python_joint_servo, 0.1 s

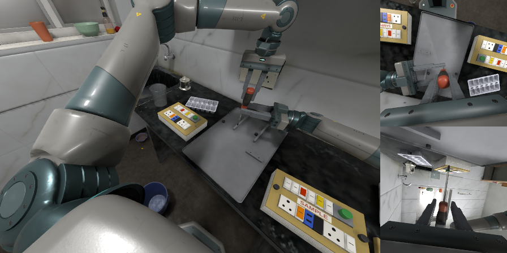R joints 81 26 -97 77 5 49 -106, 653 96 1036, -17 98 0, -98 -17 0, 46. L joints 118 21 -108 82 -64 87 67, 654 97 1095, 0 0 -100, -17 99 0, 29. Torso joints 660. Base. Camera 125 45 1387, 59 39 -71, 55 -84 0
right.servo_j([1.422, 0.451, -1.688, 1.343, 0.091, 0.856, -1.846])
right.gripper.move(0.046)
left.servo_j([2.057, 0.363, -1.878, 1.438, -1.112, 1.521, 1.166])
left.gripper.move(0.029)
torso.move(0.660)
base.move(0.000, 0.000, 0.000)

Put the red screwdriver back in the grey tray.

right.servo_j([1.428, 0.451, -1.698, 1.343, 0.103, 0.855, -1.855])
left.gripper.move(0.019)
